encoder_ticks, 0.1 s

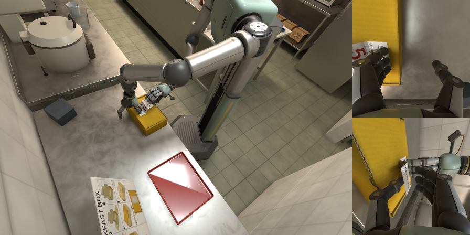R joints 13 13 -81 89 42 -23 21, 469 138 928, 81 47 -34, 30 17 94, 23, tips 0 -24 145, 23 17 146, 0 16 147, -23 16 146. L joints 79 25 -113 70 -59 -5 -13, 594 205 899, 6 3 -100, 87 50 7, 95, tips 0 58 145, 23 -56 147, 0 -55 146, -23 -55 147. Torso joints 910. Base. Camera 527 842 1780, -20 -55 -81, -98 13 15
2198,2195,1123,3062,2524,1788,2282,23,0,-24,145,23,17,146,0,16,147,-23,16,146,2943,2332,762,2844,1373,1994,1898,95,0,58,145,23,-56,147,0,-55,146,-23,-55,147,910,0,0,2048

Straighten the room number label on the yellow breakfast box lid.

2195,2199,1122,3069,2527,1787,2280,23,0,-24,146,23,17,146,0,16,147,-23,16,147,2935,2327,755,2850,1382,1968,1909,96,0,57,145,23,-58,147,0,-56,146,-23,-59,147,910,0,0,2048
